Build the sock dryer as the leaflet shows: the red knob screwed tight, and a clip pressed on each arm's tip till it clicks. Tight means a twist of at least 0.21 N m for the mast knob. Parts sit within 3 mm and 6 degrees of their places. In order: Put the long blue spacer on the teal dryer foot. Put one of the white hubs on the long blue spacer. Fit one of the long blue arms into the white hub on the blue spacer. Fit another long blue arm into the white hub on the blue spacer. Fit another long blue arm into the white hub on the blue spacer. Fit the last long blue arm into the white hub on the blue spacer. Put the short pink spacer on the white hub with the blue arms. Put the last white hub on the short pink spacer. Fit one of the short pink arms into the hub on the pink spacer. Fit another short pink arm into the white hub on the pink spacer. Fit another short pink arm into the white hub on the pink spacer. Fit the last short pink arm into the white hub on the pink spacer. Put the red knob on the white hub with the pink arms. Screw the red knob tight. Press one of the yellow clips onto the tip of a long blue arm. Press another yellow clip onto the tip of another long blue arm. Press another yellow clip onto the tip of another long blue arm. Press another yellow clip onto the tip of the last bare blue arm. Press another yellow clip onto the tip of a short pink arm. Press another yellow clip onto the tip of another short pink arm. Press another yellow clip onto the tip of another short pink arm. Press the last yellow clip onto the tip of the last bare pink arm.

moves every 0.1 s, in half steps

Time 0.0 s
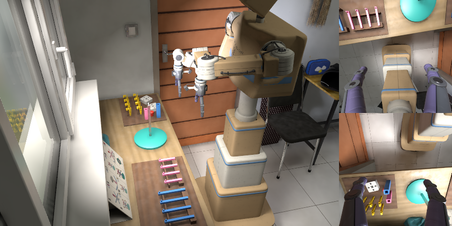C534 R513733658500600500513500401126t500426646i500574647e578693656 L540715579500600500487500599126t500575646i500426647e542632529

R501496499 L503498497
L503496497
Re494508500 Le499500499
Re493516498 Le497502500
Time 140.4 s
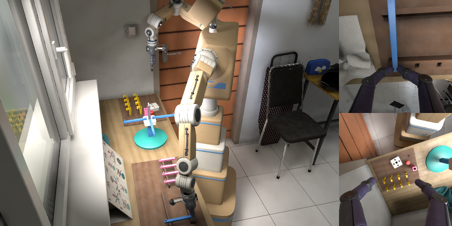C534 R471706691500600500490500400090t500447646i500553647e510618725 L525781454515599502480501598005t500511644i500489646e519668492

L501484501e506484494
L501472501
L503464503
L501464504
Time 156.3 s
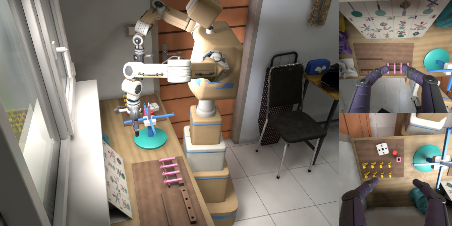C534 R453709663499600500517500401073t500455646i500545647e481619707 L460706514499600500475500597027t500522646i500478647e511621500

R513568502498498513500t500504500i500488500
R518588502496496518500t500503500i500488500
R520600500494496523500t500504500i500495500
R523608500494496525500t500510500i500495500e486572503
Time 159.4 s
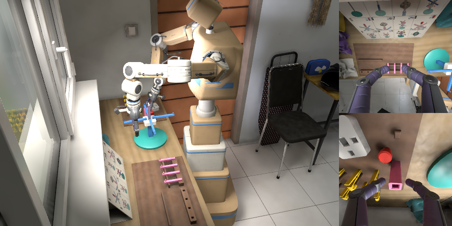C534 R459773659459591489525500403045t500469646i500530646e482672710 L460706514499600500475500597027t500522646i500478647e511621500

hold
Rt500505500
Rt500505500i500496500
Rt500505500i500496500
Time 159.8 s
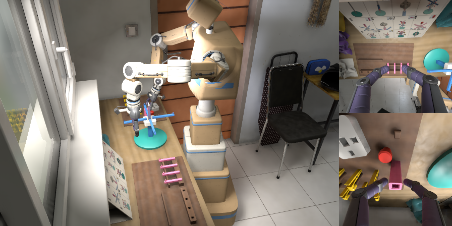C534 R459773659459591489525500403034t500475646i500525646e482672710 L460706514499600500475500597027t500522646i500478647e511621500

Rt500505500i500496500
Rt500505500i500496500
Rt500505500i500496500
Rt500501499i500497499
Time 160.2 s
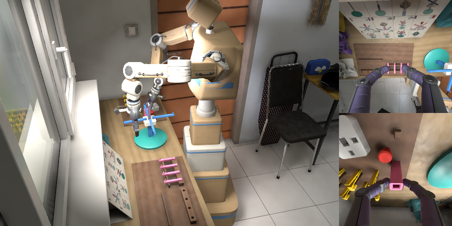C534 R459773659459591489525500403025t500480646i500522647e482672710 L460706514499600500475500597027t500522646i500478647e511621500

Rt500506498i500490497
Rt500511496i500483494
Rt500513495i500481493
R501490501t500513495i500481493
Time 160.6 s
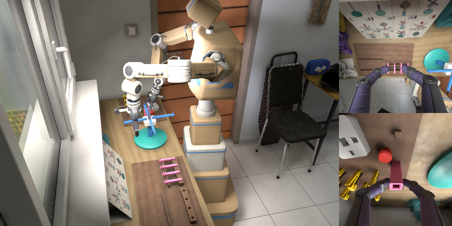C534 R459773659459591489525500403023t500481646i500521646e482672710 L460706514499600500475500597027t500522646i500478647e511621500

R501474501
R503458500500498500500i500481493
R506444500500494500500
R511428494500482500500
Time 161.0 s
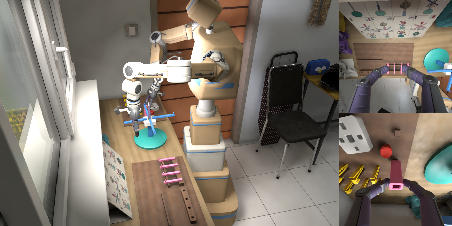C534 R459766659459591488527499404023t500482646i500521646e481667712 L460706514499600500475500597027t500522646i500478647e511621500

R519408488500466500500
R524392479500452500500e491416523
R529382472501444499500e491404520
R529382466501446499500e494406511
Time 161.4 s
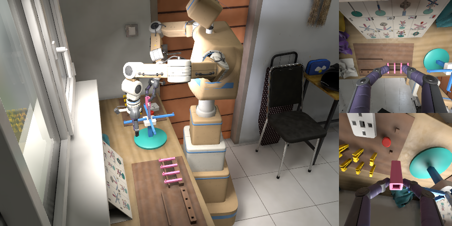C534 R464745654464590476555500416023t500482646i500521646e479651717 L460706514499600500475500597027t500522646i500478647e511621500

R526382458500448500500e499412501
R522386451500452500500e503412492
R515390441501454499500
R511398428501454499500
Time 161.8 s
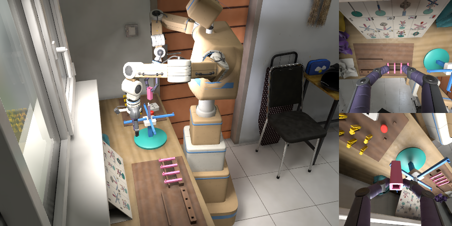C534 R468721644474590466580500440023t500482646i500521646e479633716 L460706514499600500475500597027t500522646i500478647e510621500

R507406415501450499500
R501420404499442499500
R497432394499432499500
R497450397499430499500e497478417
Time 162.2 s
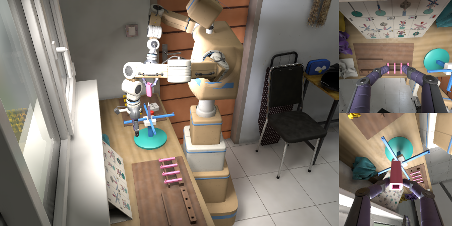C534 R468705624491591459598500478023t500482646i500521646e479624704 L460706514499600500475500597027t500522646i500478647e510621500

R497464405500430500500
R501476424499440501500
R502484448497456500500
R502490473497474500500
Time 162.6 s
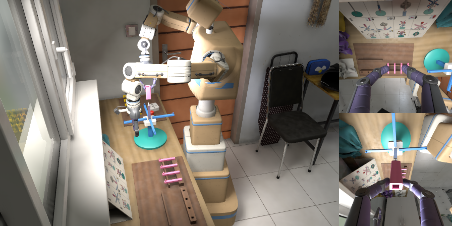C534 R468699607509591459598499521023t500482646i500521646e479621688 L460706514499600500475500597027t500522646i500478647e511621500

hold
hold
hold
hold
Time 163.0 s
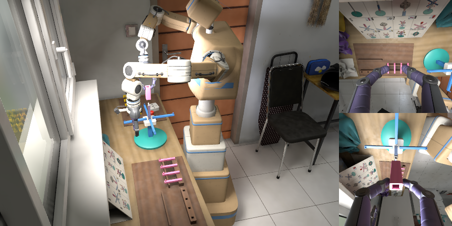C534 R468699605511591459597499525023t500482646i500521646e479621686 L460706514499600500475500597027t500522646i500478647e511621500

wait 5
R503498503
hold
hold
R503498503
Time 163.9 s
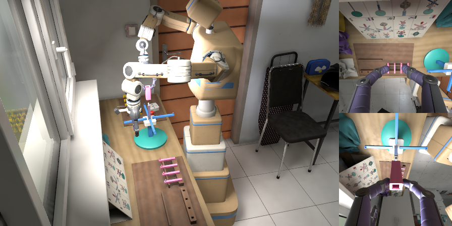C534 R468699605511591459597499525023t500482646i500521646e479621686 L460706514499600500475500597027t500522646i500478647e511621500

R503504503
R501516504499500499500
R501528504
R500532503499500499500
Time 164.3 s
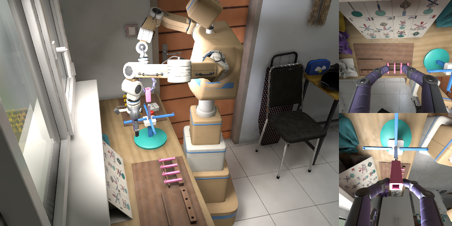C534 R468704606512590459597499525023t500482646i500521646e479623686 L460706514499600500475500597027t500522646i500478647e511621500

R501530501
R503528503
R504526504
R503526503
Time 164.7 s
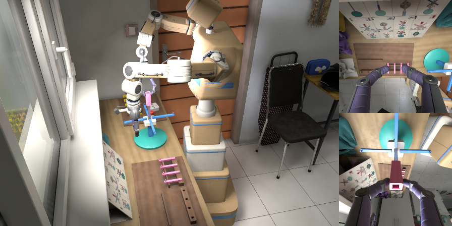C534 R468710606512590459597498525023t500482646i500521646e477628685 L460706514499600500475500597027t500522646i500478647e511621500

R503532503
R503544503
R503556503
R503566503
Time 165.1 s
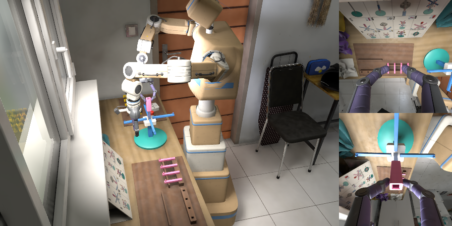C534 R468721606512590459597498525023t500482646i500521646e476634684 L460706514499600500475500597027t500522646i500478647e511621500

R503568503497502500500
R503566503
R503556503
R503538503
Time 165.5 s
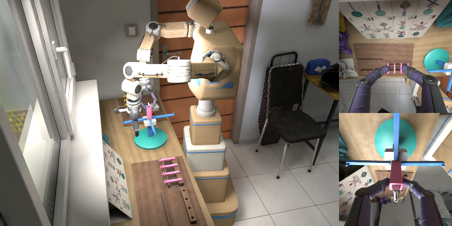C534 R468734606513590458597498525023t500482646i500521646e476644683 L460706514499600500475500597027t500522646i500478647e511621500

R503520503
R501506504
R501500504501500501500
hold
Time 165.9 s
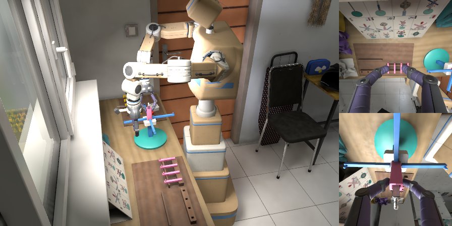C534 R468736606512590458597499525023t500482645i500521646e476646682 L460706514499600500475500597027t500522646i500478647e511621500

hold
R501500504500500500500t500507498i500489497
R501498504t500501500i500499500
Rt500498500i500502500
Rt500496500i500504500
Rt500489500i500509500
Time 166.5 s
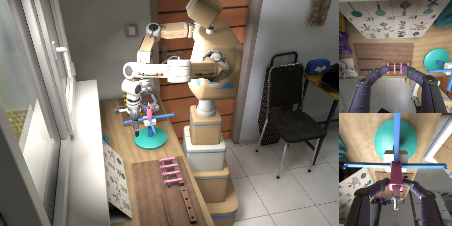C534 R468736606512590458597498525028t500479646i500523646e476646682 L460706514499600500475500597027t500522646i500478647e510621500

R501492504t500477500i500522500
R501480510t500470500i500529500e500480503
R500466517t500478500i500522500e498472513
R495452524
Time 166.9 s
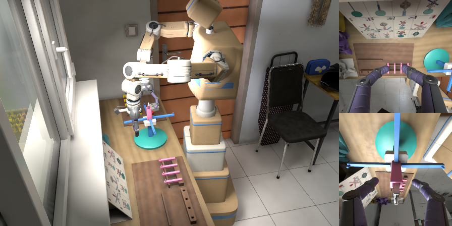C534 R467733607512590458597499525083t500450646i500549647e475642684 L460706514499600500475500597027t500522646i500478647e511621500

R495446530500496500500
R498452552503482500500
R505468574504464501500
R509494595506442503500
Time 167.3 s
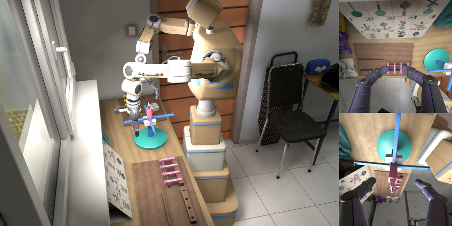C534 R467724617516591461593499536090t500447646i500553647e476635692 L460706514499600500475500597027t500522646i500478647e511621500

R513520608507424504500
R513542610507420504500
R510556605508422506500e496518496
R507568599507426507500e493540496
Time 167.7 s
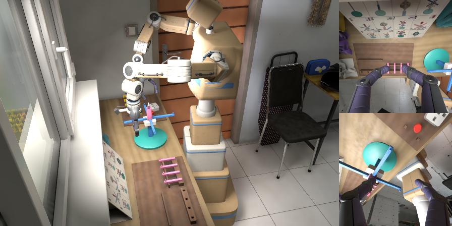C534 R469731639529593478561499579090t500447646i500553647e476633695 L460706514499600500475500597027t500522646i500478647e511621500

R506576598504428507500e493556501
R503578595503434509500e497566511
R502580593503436509500e497574514
R500580589501440507500e503570514
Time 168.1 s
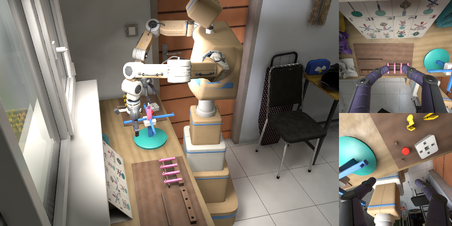C534 R470748659531595495517500599090t500447646i500553647e475646698 L460706514499600500475500597027t500522646i500478647e511621500

R500584589501442507500e505570514
R497582586500446508500e511570523
R496580588500448508500e514568526
R496572579498454507500e514556520
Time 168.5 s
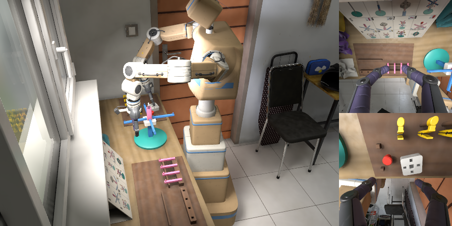C534 R469766678527596506477500597090t500447646i500553647e477660703 L460706514499600500475500597027t500522646i500478647e511621500

R495560566498462507500
R497544548499474504500
R498526533499484504500
R501512516500492503500
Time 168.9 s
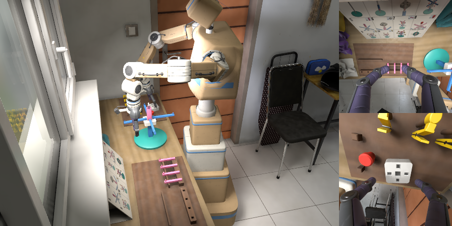C534 R468776688523597510458500591090t500447646i500553647e479666705 L460706514499600500475500597027t500522646i500478647e511621500

R501504507
R501500501500498500500
hold
hold
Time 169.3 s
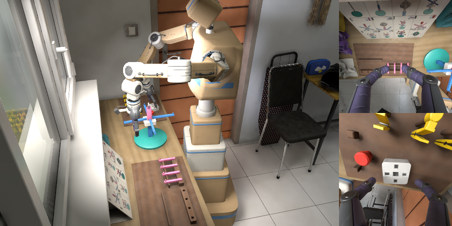C534 R468777689522597511456500590090t500447646i500553647e479667705 L460706514499600500475500597027t500522646i500478647e511621500

hold
hold
R501496501
hold
R501496501
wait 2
R501508501499500501500
R503520503
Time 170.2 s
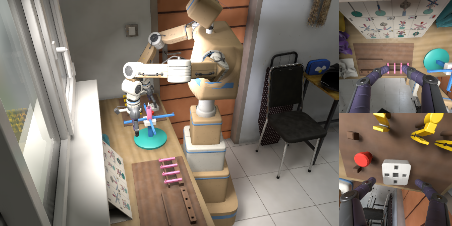C534 R467778689522597510456500590090t500447646i500553647e479667705 L460706514499600500475500597027t500522646i500478647e511621500

R504530504
R503536503
R501534501
R503524500
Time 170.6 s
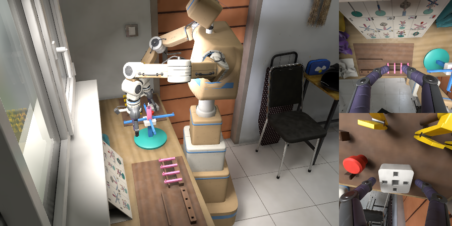C534 R468785689522597510456500590090t500447646i500553647e481673701 L460706514499600500475500597027t500522646i500478647e511621500

R504512501
R503502503500500503500
R503498503
hold
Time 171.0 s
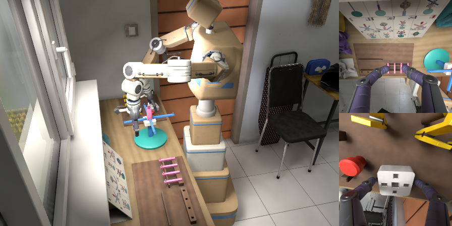C534 R468786689521597511456500590090t500447646i500553647e481674701 L460706514499600500475500597027t500522646i500478647e511621500

Rt500508500i500494500
Rt500514500i500488500
Ri500488500
Rt500506500i500490500
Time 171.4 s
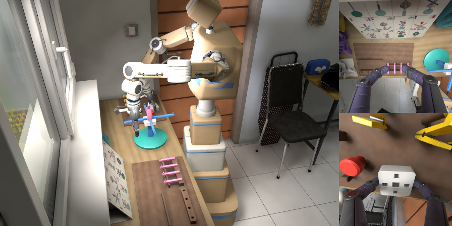C534 R468786689521597511456500590069t500458646i500544647e481674701 L460706514499600500475500597027t500522646i500478647e511621500

Rt500492500i500499500
Rt500506499i500480497
Rt500522496i500461490
Rt500537491i500449480
Rt500536491i500452481
Rt500536491
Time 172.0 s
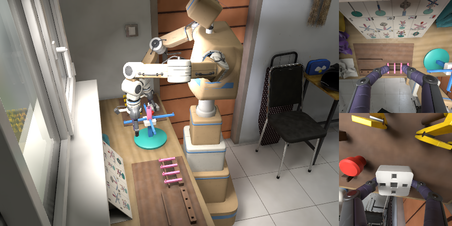C534 R468787689521597511456500590065t500456646i500538646e481674701 L460706514499600500475500597027t500522646i500478647e511621500

R501494501t500533492i500455484
R501482501t500530493i500458486
R503466500t500529494i500460487
R502450493500504500500t500527494i500461488
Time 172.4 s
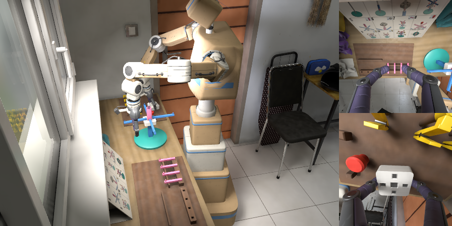C534 R468782689521597511456500590065t500456646i500538646e480672703 L460706514499600500475500597027t500522646i500478647e511621500

R503438483500512500500t500527495i500463489
R503420460499522499500t500526495
R504408443499532499500i500464490
R504402429500542497500
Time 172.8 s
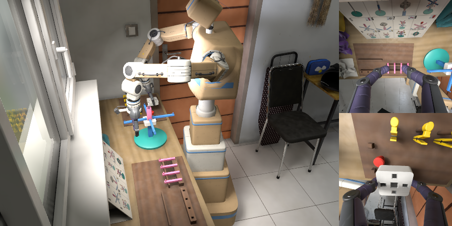C534 R468766680522597506473500596066t500456646i500538646e478662706 L460706514499600500475500597027t500522646i500478647e511621500

R505400422501550499500
R505400417501556499500
R507402415499560499500
R507406415499562499500e492458480
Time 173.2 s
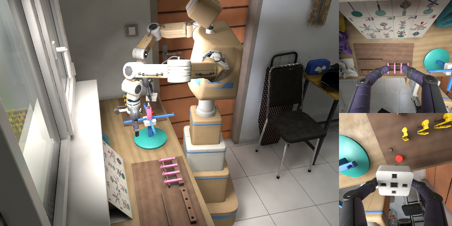C534 R468745662523597497514500599066t500457646i500538646e476653705 L460706514499600500475500597027t500522646i500478647e511621500

R507406412499566499500e493452476
R508412411500568497500e493452467
R510412407500572497500e498458463
R508418403499576499500e499460462
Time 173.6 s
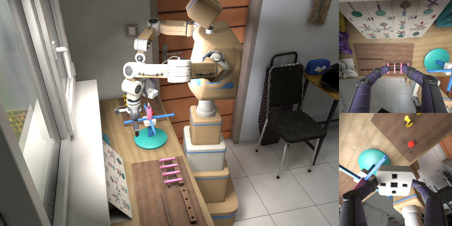C534 R469727642519597486560500580066t500457646i500538646e475643700 L460706514499600500475500597027t500522646i500478647e511621500

R508422400499578499500e502456451
R507432395499576499500
R506440391500572500500
R504460398500558500500e512482415
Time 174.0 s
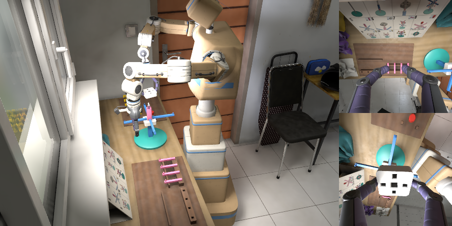C534 R469714619510597479592500540066t500457646i500538646e476636687 L460706514499600500475500597027t500522646i500478647e511621500

R501472404499542499500e518478415
R500486428497524500500
R498494455499510501500
R500498480
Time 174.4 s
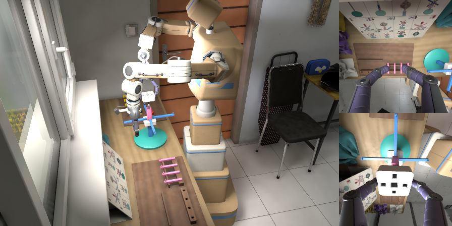C534 R468712605507597477597499525066t500457646i500538646e479633673 L460706514499600500475500597027t500522646i500478647e511621500

hold
hold
hold
hold
hold
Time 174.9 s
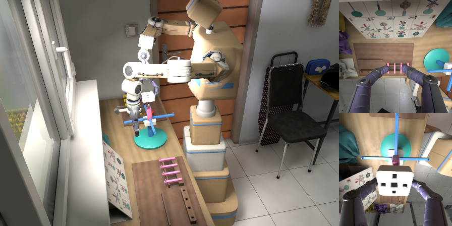C534 R468712605506597477597500525066t500457646i500538646e479633672 L460706514499600500475500597027t500522646i500478647e511621500

hold
R504498504
hold
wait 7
R504510504
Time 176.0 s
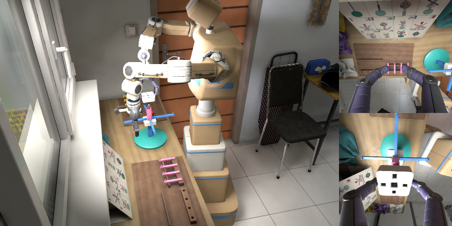C534 R468712605506597477597500525066t500457646i500538646e479633672 L460706514499600500475500597027t500522646i500478647e511621500

R504522504500502500500
R504530504
R504530504499502501500
R506528503
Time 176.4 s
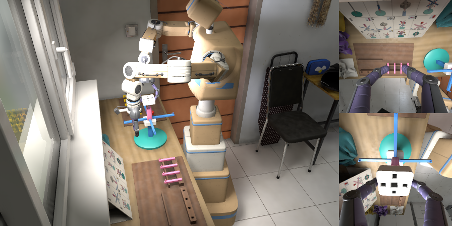C534 R469719605506597477597500524066t500457646i500538646e478637673 L460706514499600500475500597027t500522646i500478647e511621500

R503524503
R503524503
R503522503
R503522503
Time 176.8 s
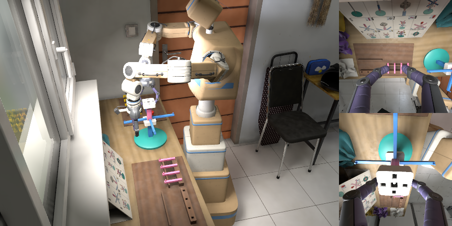C534 R469724605506597477597500524066t500457646i500538646e478641672 L460706514499600500475500597027t500522646i500478647e511621500

R503522503
R503518503
R503514503
R503508503
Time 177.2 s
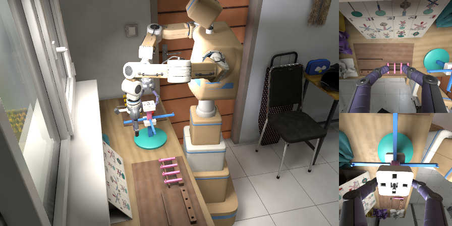C534 R469729605506597477597500524066t500456646i500538646e478644672 L460706514499600500475500597027t500522646i500478647e511621500

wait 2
Rt500513499i500481497
R503498503t500501500i500499500
Rt500498500i500502500
Rt500496500i500504500
R503496503t500490500i500512500
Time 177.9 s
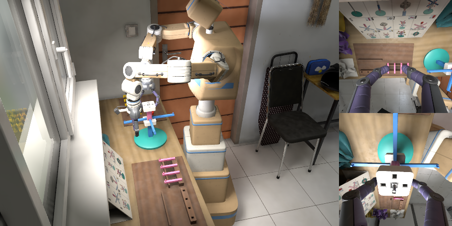C534 R469729605506597476597500524071t500454646i500541646e478644672 L460706514499600500475500597027t500522646i500478647e511621500

R503492503t500488500i500514500
R501478507t500495500i500510500
R500464511i500504500
R500450514
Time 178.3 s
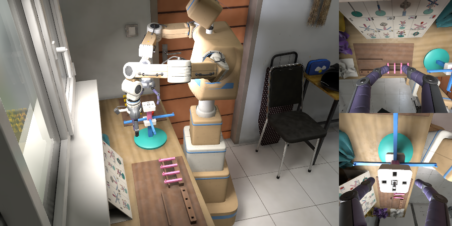C534 R468725606506597476597500524092t500445646i500553647e478642673 L460706514499600500475500597027t500522646i500478647e511621500

R498442521
R494442542503500500500t500501500
R486448566504500501500i500499500
R480454592507500502500
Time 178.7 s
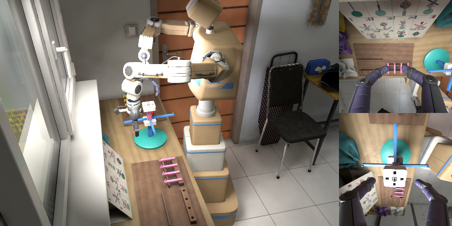C534 R467714614505597478597501524091t500446646i500554647e477634681 L460706514499600500475500597027t500522646i500478647e511621500

R477462609510498502500e500452569
R477468617513498502500e508448568
R476474618514500503500e510458565
R476482618517500503500e515460555
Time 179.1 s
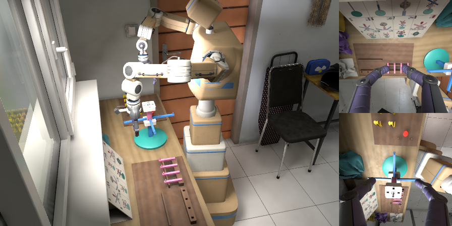C534 R461708637503599485597501525090t500447646i500553647e478625697 L460706514499600500475500597027t500522646i500478647e511621500

R474488623518500504500e516462551
R473494621517500503500e516474551
R474498617516500502500
R477498606511500503500
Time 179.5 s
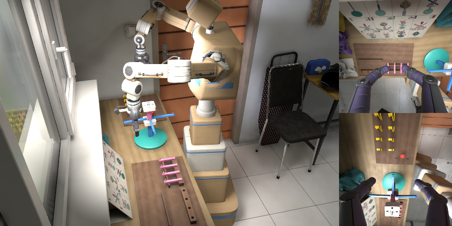C534 R456707662501600496597500525090t500447646i500553647e482619709 L460706514499600500475500597027t500522646i500478647e511621500

R480494592507500502500
R486494569504500501500
R491496545
R498498524
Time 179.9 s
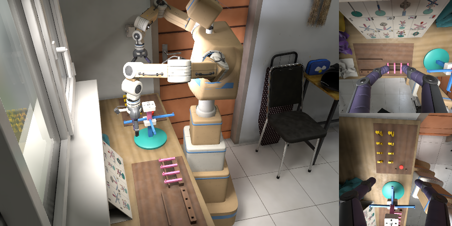C534 R452706677500600499597500525090t500447646i500553647e484619718 L460706514499600500475500597027t500522646i500478647e511621500

R500496508
hold
R503498500
L504498501
